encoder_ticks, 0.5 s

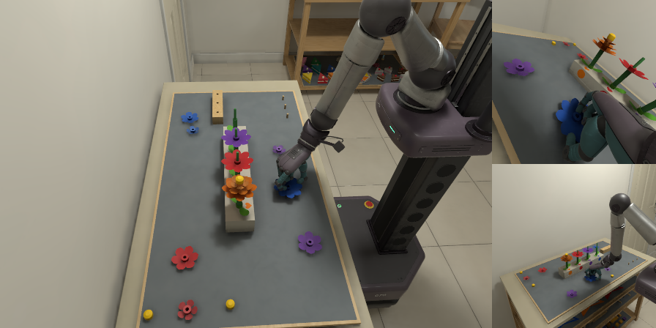R joints -27 53 -19 125 -38 -47 36, 446 150 21, -2 19 -98, 89 45 7, 26, tips 16 18 107, 16 75 108, 6 44 67, -10 41 59, -22 41 53. Torso joints 727. Base. Camera 646 812 819, -6 -69 -72, -100 6 2
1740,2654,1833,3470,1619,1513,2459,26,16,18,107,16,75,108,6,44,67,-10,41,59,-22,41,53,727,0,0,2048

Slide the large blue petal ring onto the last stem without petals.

1792,2434,1824,3492,1378,1651,2632,11,16,21,106,16,72,106,6,44,67,-10,41,60,-21,40,54,727,0,0,2048
